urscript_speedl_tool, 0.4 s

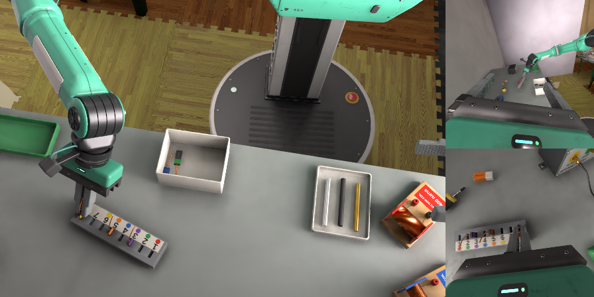R -261 862 290, -26 83 -49, -88 0 47, 4. L 281 580 236, -99 7 11, 13 36 93, 110. Camera 903, 0 90 43, 100 0 0

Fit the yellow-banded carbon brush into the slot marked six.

speedl(in_tool([0.031, -0.029, -0.044, 0.00, 0.00, 0.00]), a=5) # right
rq_move(255) # right
speedl(in_tool([0.000, 0.000, 0.000, 0.00, 0.00, 0.00]), a=5) # left
rq_move(0) # left
